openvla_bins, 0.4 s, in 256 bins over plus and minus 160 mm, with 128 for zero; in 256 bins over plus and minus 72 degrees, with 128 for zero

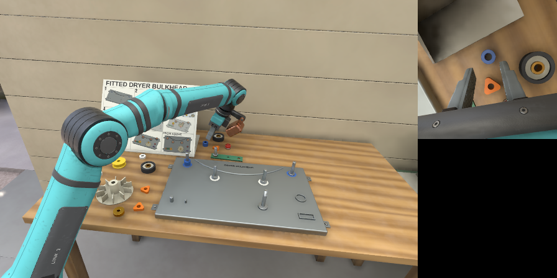R 8 -19 1090, -38 73 57, 34 -46 82, 37. Camera 595, 4 -86 -50

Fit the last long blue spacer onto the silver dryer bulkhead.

121 141 141 128 128 128 85
